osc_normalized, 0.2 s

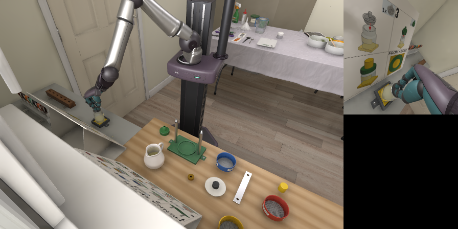R 483 -359 112, -2 -4 -100, 32 -95 3, 5, tips 15 32 125, 21 47 124, 4 58 126, -12 50 121, -27 52 109. Base. Camera 1053 343 771, -69 -31 -66, -41 91 0

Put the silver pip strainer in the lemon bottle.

[0.000, 0.000, 0.000, 0.000, 0.000, 0.000, 0.46, -0.001, -0.021, -0.006, -0.001, 0.081, -0.004, 0.001, 0.040, -0.006, 0.000, 0.089, 0.005, 0.007, 0.088, 0.000, 0.000, 0.000, 0.000]
